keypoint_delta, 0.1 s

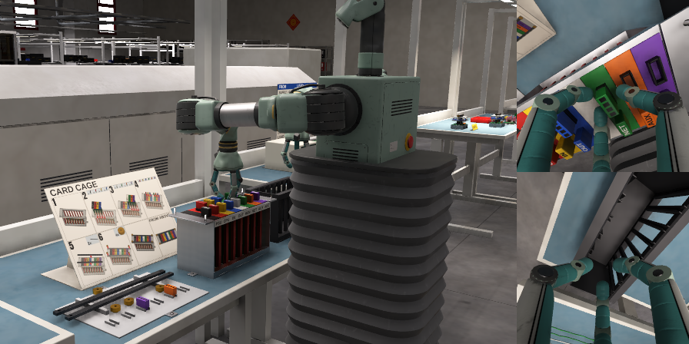R 147 377 2039, -1 100 0, -82 -1 57, 30, tips 0 -23 147, 20 12 146, -20 11 147. L -88 433 1749, 2 100 2, 57 -3 82, 28, tips 0 28 146, 18 -12 146, -13 -11 144. Base. Camera 627, 0 20 98, 100 -2 0

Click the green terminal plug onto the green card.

R500500500504499497497499502i499500500m500500500 L502490499504500506495500493t500497501i502500501m486497504 B500500500
